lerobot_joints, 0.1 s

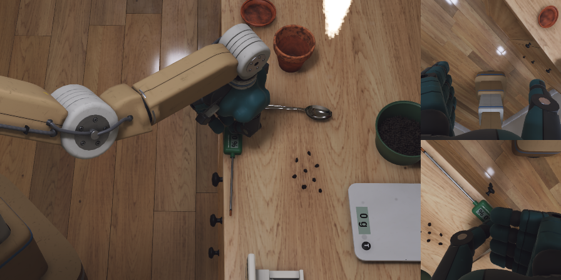R joints 35 30 49 -153 87 81, 582 -461 48, -1 0 -100, 0 100 0, 0, tips 0 1 180, 43 9 145, 14 9 145, -14 9 145, -43 9 145. L joints 82 -4 24 13 -99 114, 683 -9 303, 0 0 -100, 0 -100 0, 156, tips 0 97 180, 43 -93 183, 14 -93 183, -14 -93 183, -43 -93 183. Torso joints 684. Camera -8 -938 1335, 36 33 -87, 71 -71 2
{"right_j1.pos": 35.3, "right_j2.pos": 29.6, "right_j3.pos": 48.9, "right_j4.pos": -152.8, "right_j5.pos": 87.5, "right_j6.pos": 80.7, "right_grip.pos": 0, "right_thumb_x.pos": 0.0, "right_thumb_y.pos": 1.0, "right_thumb_z.pos": 179.9, "right_index_x.pos": 42.7, "right_index_y.pos": 9.4, "right_index_z.pos": 144.9, "right_middle_x.pos": 14.2, "right_middle_y.pos": 9.4, "right_middle_z.pos": 144.9, "right_ring_x.pos": -14.2, "right_ring_y.pos": 9.4, "right_ring_z.pos": 144.9, "right_little_x.pos": -42.7, "right_little_y.pos": 9.4, "right_little_z.pos": 144.9, "left_j1.pos": 81.6, "left_j2.pos": -4.1, "left_j3.pos": 24.0, "left_j4.pos": 13.0, "left_j5.pos": -99.5, "left_j6.pos": 114.0, "left_grip.pos": 100, "left_thumb_x.pos": 0.0, "left_thumb_y.pos": 96.6, "left_thumb_z.pos": 180.2, "left_index_x.pos": 42.7, "left_index_y.pos": -93.4, "left_index_z.pos": 183.4, "left_middle_x.pos": 14.2, "left_middle_y.pos": -93.4, "left_middle_z.pos": 183.4, "left_ring_x.pos": -14.2, "left_ring_y.pos": -93.4, "left_ring_z.pos": 183.4, "left_little_x.pos": -42.7, "left_little_y.pos": -93.4, "left_little_z.pos": 183.4, "t1.pos": 684.2}

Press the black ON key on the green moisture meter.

{"right_j1.pos": 35.4, "right_j2.pos": 29.4, "right_j3.pos": 48.2, "right_j4.pos": -152.9, "right_j5.pos": 87.0, "right_j6.pos": 80.6, "right_grip.pos": 0, "right_thumb_x.pos": 0.0, "right_thumb_y.pos": 0.2, "right_thumb_z.pos": 181.0, "right_index_x.pos": 42.7, "right_index_y.pos": 9.2, "right_index_z.pos": 144.8, "right_middle_x.pos": 14.2, "right_middle_y.pos": 9.4, "right_middle_z.pos": 145.2, "right_ring_x.pos": -14.2, "right_ring_y.pos": 9.4, "right_ring_z.pos": 145.2, "right_little_x.pos": -42.7, "right_little_y.pos": 9.1, "right_little_z.pos": 144.8, "left_j1.pos": 81.9, "left_j2.pos": -4.0, "left_j3.pos": 23.3, "left_j4.pos": 13.2, "left_j5.pos": -99.1, "left_j6.pos": 113.9, "left_grip.pos": 100, "left_thumb_x.pos": 0.0, "left_thumb_y.pos": 96.6, "left_thumb_z.pos": 180.2, "left_index_x.pos": 42.7, "left_index_y.pos": -93.4, "left_index_z.pos": 183.4, "left_middle_x.pos": 14.2, "left_middle_y.pos": -93.4, "left_middle_z.pos": 183.4, "left_ring_x.pos": -14.2, "left_ring_y.pos": -93.4, "left_ring_z.pos": 183.4, "left_little_x.pos": -42.7, "left_little_y.pos": -93.4, "left_little_z.pos": 183.4, "t1.pos": 683.9}
